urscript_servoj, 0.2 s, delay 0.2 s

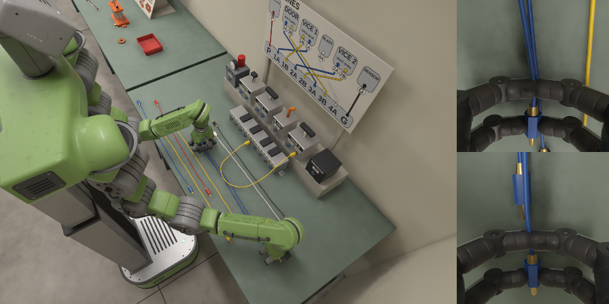R joints 44 -4 54 53 134 129 90, 408 -508 19, 1 0 -100, 100 0 1, 0, tips 19 -6 129, 18 3 129, -18 11 129, -18 -12 129. L joints -27 -3 19 100 111 158 133, 407 32 17, 1 0 -100, -100 9 -1, 0, tips 18 6 129, 18 -3 129, -18 -11 129, -18 12 129. Torso joints 716. Base. Camera 132 -598 1049, 29 45 -84, 85 -52 2
servoj([0.7622, -0.0622, 0.9415, 0.9281, 2.3374, 2.2550, 1.5741]) # right
rq_move(255) # right
set_thumb([0.019, -0.006, 0.129]) # right
set_index([0.018, 0.003, 0.129]) # right
set_middle([-0.018, 0.011, 0.129]) # right
set_ring([-0.018, -0.012, 0.129]) # right
servoj([-0.4698, -0.0480, 0.3344, 1.7530, 1.9414, 2.7554, 2.3221]) # left
rq_move(255) # left
set_thumb([0.018, 0.006, 0.129]) # left
set_index([0.018, -0.003, 0.129]) # left
set_middle([-0.018, -0.011, 0.129]) # left
set_ring([-0.018, 0.012, 0.129]) # left
set_torso([0.716])
set_base([0.000, 0.000, 0.0000])

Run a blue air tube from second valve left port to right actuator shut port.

servoj([0.8395, -0.2040, 1.0233, 1.0393, 2.2603, 2.3644, 1.4140]) # right
set_thumb([0.019, 0.010, 0.116]) # right
set_index([0.018, -0.022, 0.107]) # right
set_middle([-0.018, -0.014, 0.110]) # right
set_ring([-0.018, 0.014, 0.110]) # right
servoj([-0.5520, -0.2565, 0.5096, 1.8124, 1.8217, 2.8804, 2.3813]) # left
rq_move(254) # left
set_thumb([0.018, -0.011, 0.116]) # left
set_index([0.018, 0.023, 0.107]) # left
set_middle([-0.018, 0.016, 0.109]) # left
set_ring([-0.018, -0.015, 0.109]) # left
set_torso([0.720])
set_base([0.000, 0.000, 0.0001])
